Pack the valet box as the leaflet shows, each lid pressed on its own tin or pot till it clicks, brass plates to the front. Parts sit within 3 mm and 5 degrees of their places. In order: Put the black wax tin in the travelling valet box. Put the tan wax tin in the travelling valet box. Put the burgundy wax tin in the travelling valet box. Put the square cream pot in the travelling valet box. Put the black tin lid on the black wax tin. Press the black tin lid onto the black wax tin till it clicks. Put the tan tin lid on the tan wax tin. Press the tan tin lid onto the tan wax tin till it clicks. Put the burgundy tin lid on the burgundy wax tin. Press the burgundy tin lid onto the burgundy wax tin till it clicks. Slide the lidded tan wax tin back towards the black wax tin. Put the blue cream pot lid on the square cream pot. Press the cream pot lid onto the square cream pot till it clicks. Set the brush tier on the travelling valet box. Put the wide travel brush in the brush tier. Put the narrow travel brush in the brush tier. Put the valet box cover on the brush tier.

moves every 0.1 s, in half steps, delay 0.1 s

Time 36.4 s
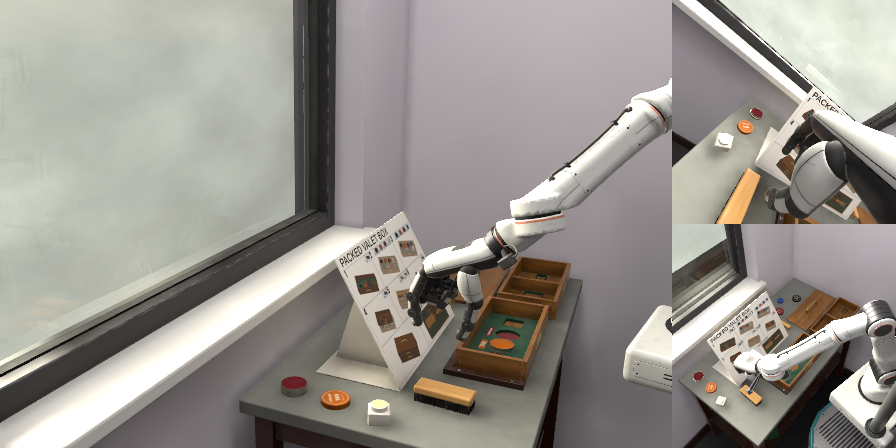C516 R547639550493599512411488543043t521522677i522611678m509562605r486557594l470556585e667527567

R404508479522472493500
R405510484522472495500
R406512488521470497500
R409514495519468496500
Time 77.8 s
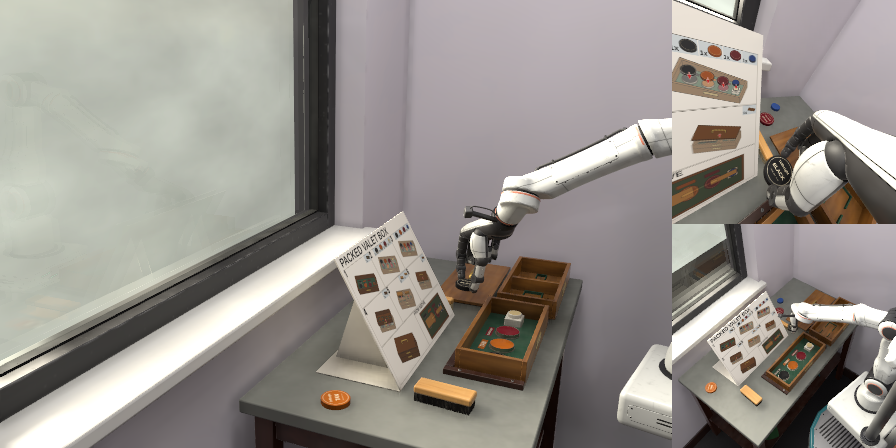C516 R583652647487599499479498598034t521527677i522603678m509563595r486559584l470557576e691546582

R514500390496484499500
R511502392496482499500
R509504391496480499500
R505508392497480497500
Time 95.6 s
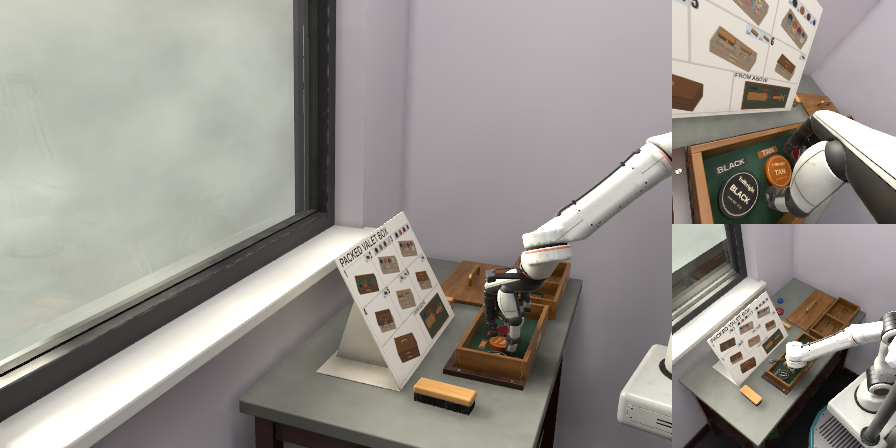C516 R594668599505600501478500597039t521524677i521608678m509562599r486559586l469557578e689546578

R502480500m500500504r500500503l501500502
R502486500m500500503r500500503l501500502
Rr500500503l500500502
Rr500500503l500500502
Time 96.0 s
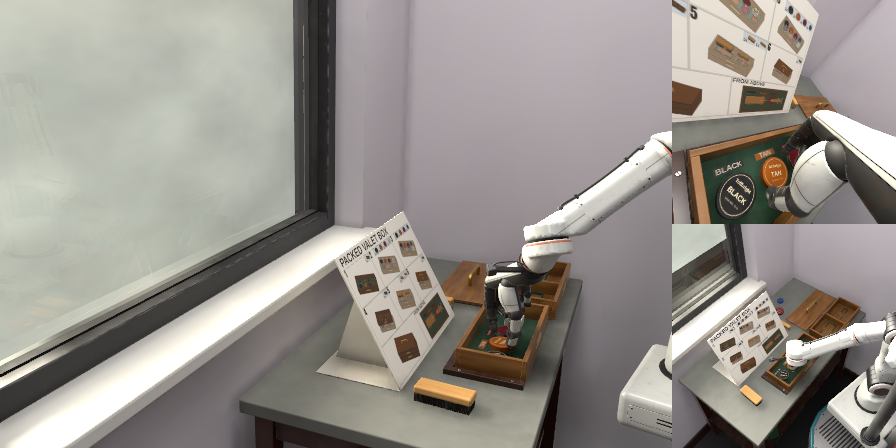C516 R594665599505600501478500597038t521525677i521608678m509562605r486559590l469557580e691546578

Rt500503500i500496500r500498504l501499504
Rt500509500i500490500
Rt500512500i500487500r500499501
Rt500501500i500497500
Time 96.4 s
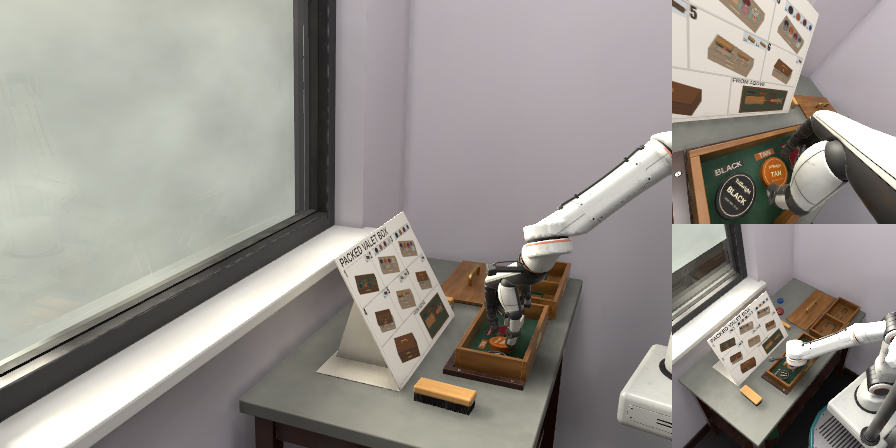C516 R594665599505600501478500597029t521531677i521601679m509562605r486557594l470556584e691546578

Rt501510498i502489497m500500498r500500498l500500498
Rt500501500i500496500m499500500r500500499l500499500
Rt500503500r500500501l500500501
Rt500501501r500500501
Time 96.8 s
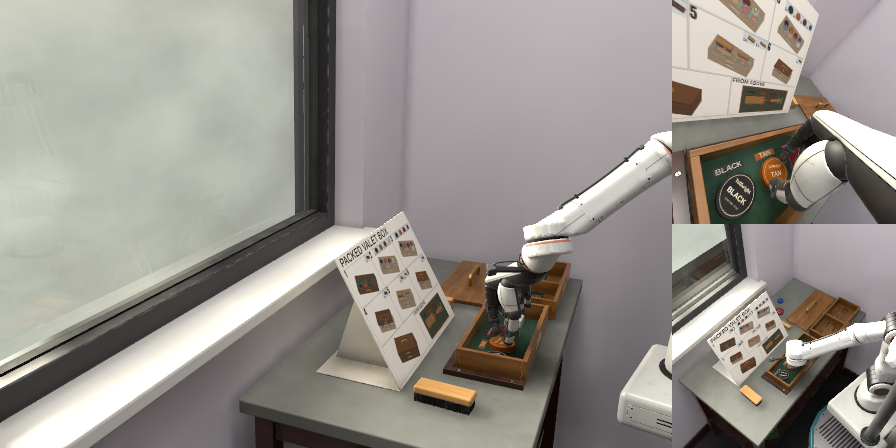C516 R594665599505600501478500597018t522538676i522593678m509562605r486557593l470555584e691546578

Rt500512498i501488497m500500498r500501498l501501499
Rt500502500i500500499m500500501r500500499l501500500
Rm500500501r500500501
R502504500r500500501
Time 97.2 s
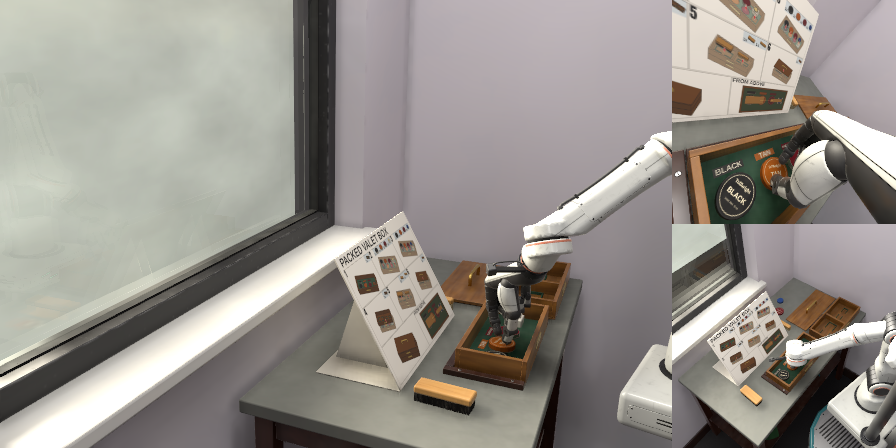C516 R594665599505600501478500597011t522543676i522589677m509562605r486557593l470556584e691546578

R502510500
R502514500
R502516500m499500500
hold
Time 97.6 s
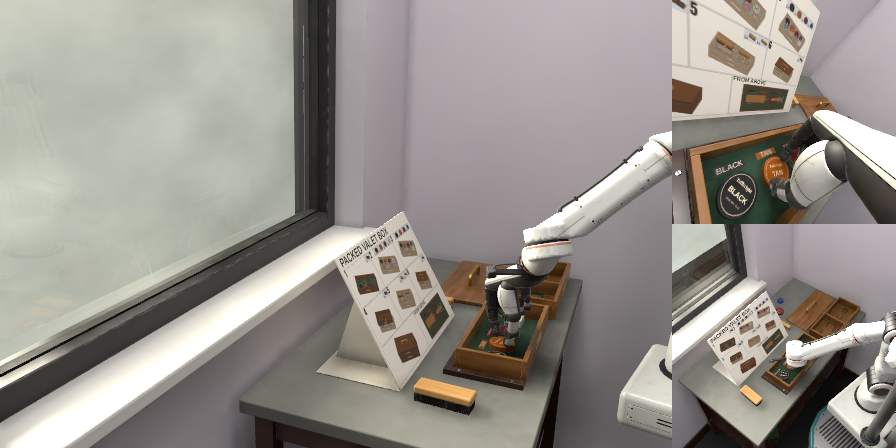C516 R594666599505600501478500597017t521539676i522594678m509562606r486557594l470556585e690546578

Rt500503500i500499500
R502510500t501508499i501494499m501500497r500500497l500500497
Rt501513497i501489497m501499495r500500496
R502508500t501514497i501488497r500500496l501500496
R502490500t501512497i501489498m500500495r500500496l501501496
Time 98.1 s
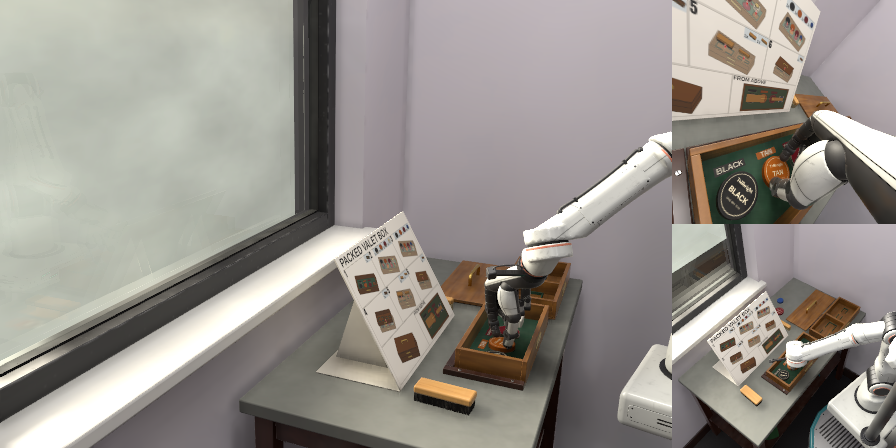C516 R594667599505600501478500598017t521540677i522594678m509561602r486557590l470556582e690546578

R501466502i501490498m500500497
R501438513500496498500t501504499i501496499m500500499r500500499l501500500
R500426525499492494500t500491500i500508500m500500503r500500503l500500502
R500434545499484487500t500482500i500516500m499502505r499501505l500499502
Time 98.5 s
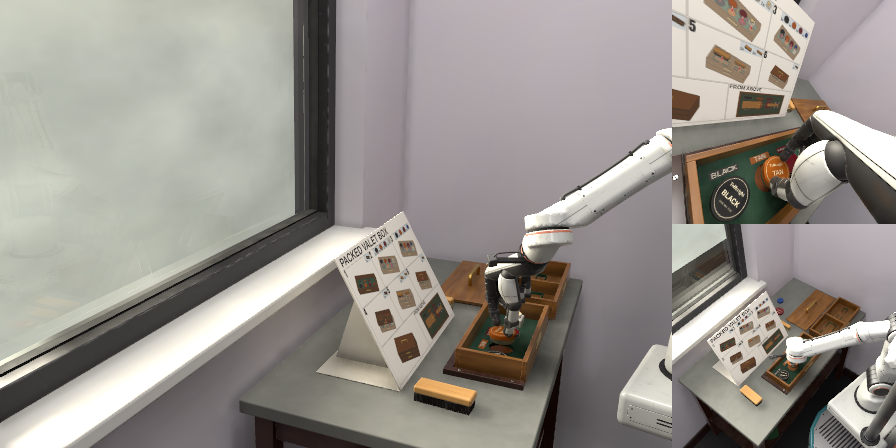C516 R594658601506600501476500597016t521540676i522595678m509561599r486557588l470556579e694546579

R499448564500478484500t500481500i499517500m500500503r499501505l500500502
R499460574502474482500i500509500m500500503r500500503l500500503
R500468578503472480500t500496500m500499503
R496476585503472480500l500500502
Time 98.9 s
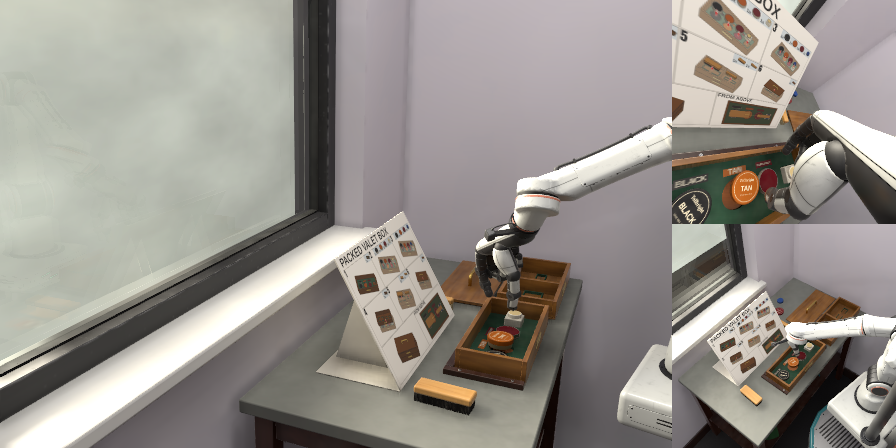C516 R594647614518598502460505591044t521522676i521611678m509562604r486557593l470556583e698545579

R491478592502472484500m500500501
R484480595499474487500
R479482598496476491500
R471488598490480498500
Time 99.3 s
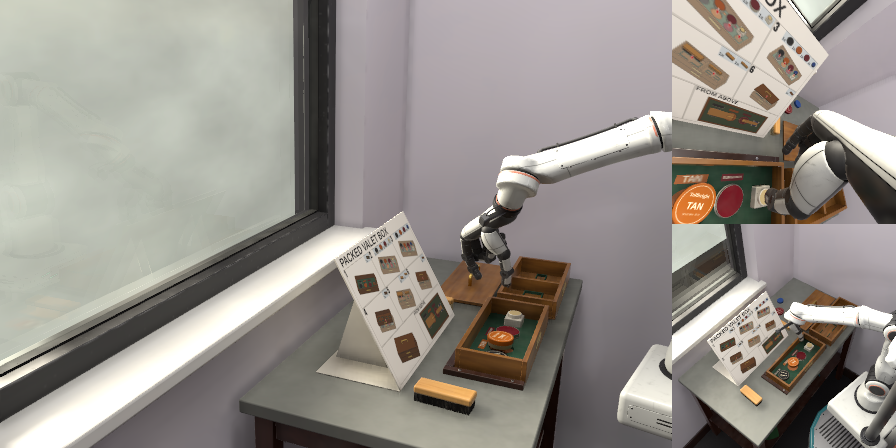C516 R592643634530595505443514581044t521521676i522611678m509562606r486557593l469556584e693546581

R462492598485484503500
R455498594482486506500
R448502590482486508500
R445508586485482511500
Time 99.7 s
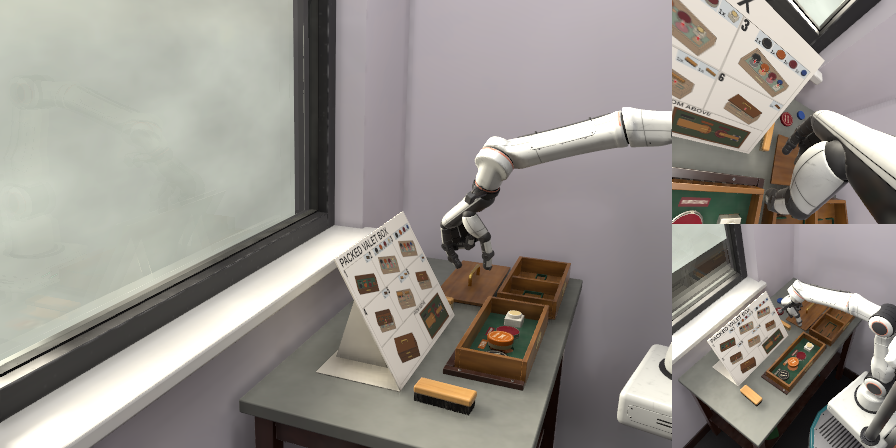C516 R583642654529595496433524571044t521521676i522611678m509562605r486557593l469556584e681547588

R443514585489478514500
R443520583493474519500
R445524577497472522500
R447524568501472523500
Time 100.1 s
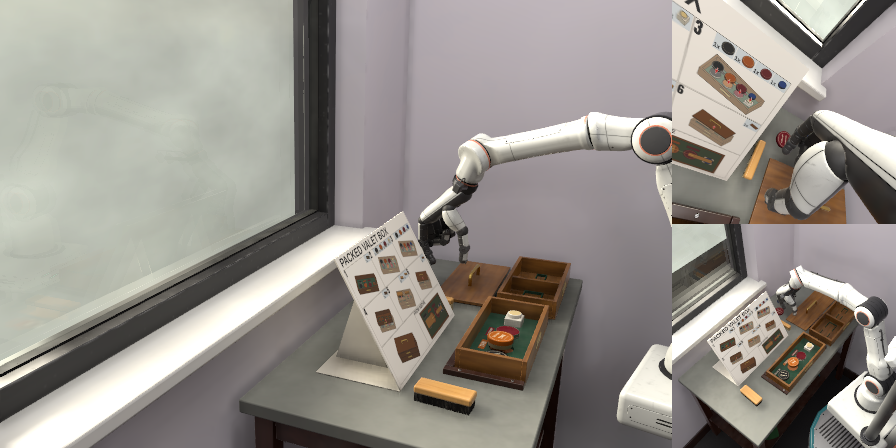C516 R571646672522597492420523555044t521521676i522611678m509562605r486557593l469556584e669553601

R450526562501472523500
R453530559501474523500
R456532555501476523500
R460536548501480521500
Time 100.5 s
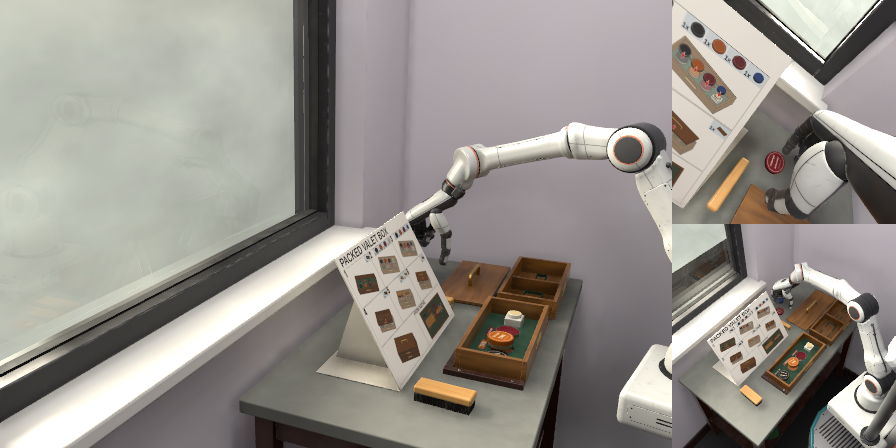C516 R559652686510599495408511537044t521521676i522611678m509562605r486557593l469556584e662560612

R465540543500482518500
R477542529499488514500
R486536515498494510500
R493520504
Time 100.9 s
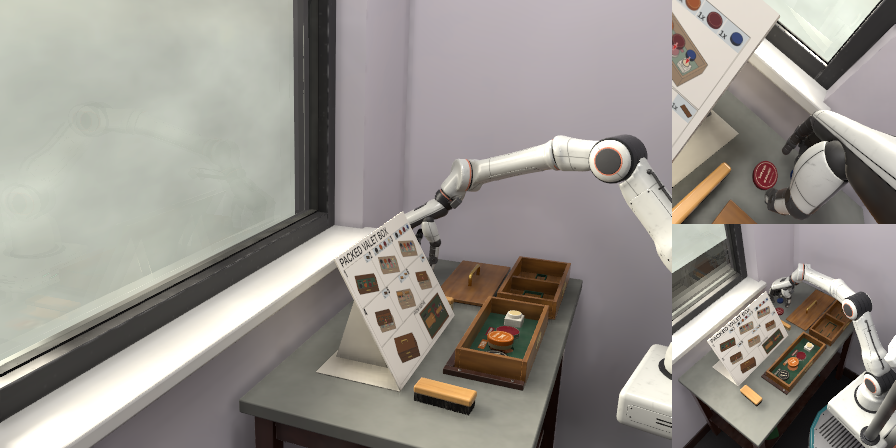C516 R553660694500600495403502525044t521521676i522611678m509562605r486557593l469556584e657568622

R498506500501500502500
hold
hold
hold
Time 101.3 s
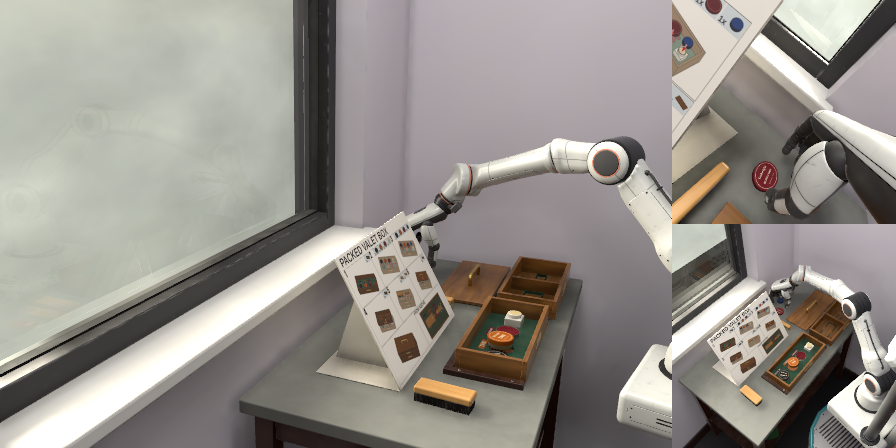C516 R552662695499600495403500525044t521521676i522611678m509562605r486557593l469556584e656569623

hold
R501500496
R499500496
hold
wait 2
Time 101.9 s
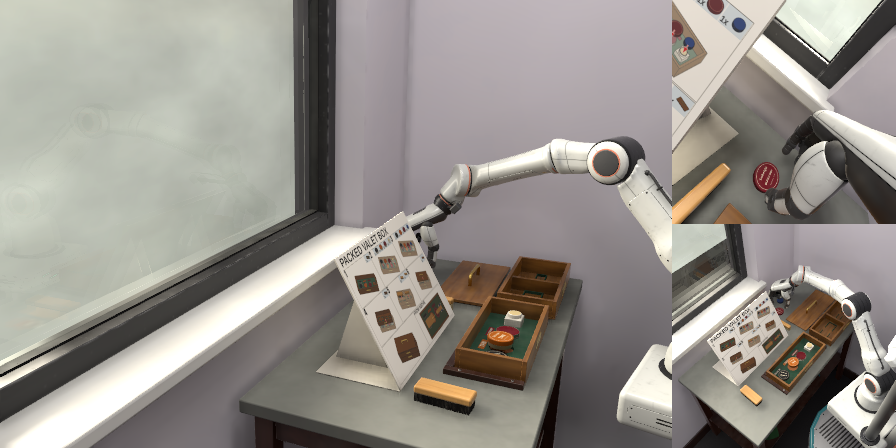C516 R551662694499600495403500525044t521521676i522611678m509562605r486557593l469556584e656569623

R503520497498498500500
R501542494
R501548494
R501536496
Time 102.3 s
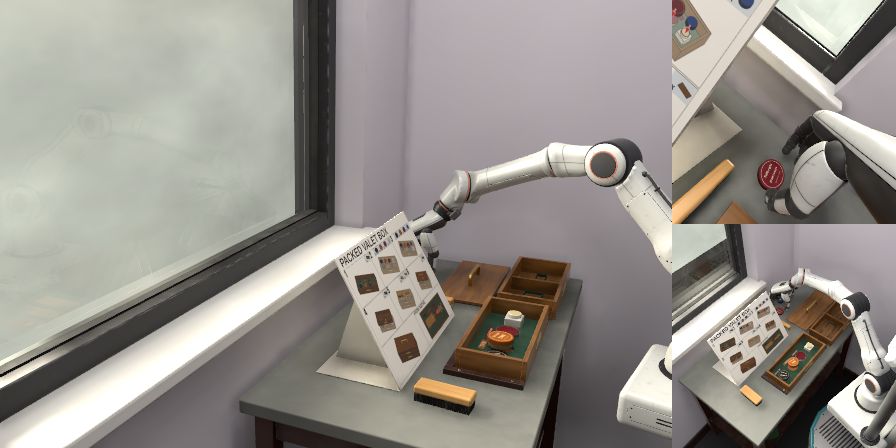C516 R551668694499600494403501524044t521521676i522611678m509562605r486557593l469556584e655571624

R502528499
R502526499
R502514499
R502504499
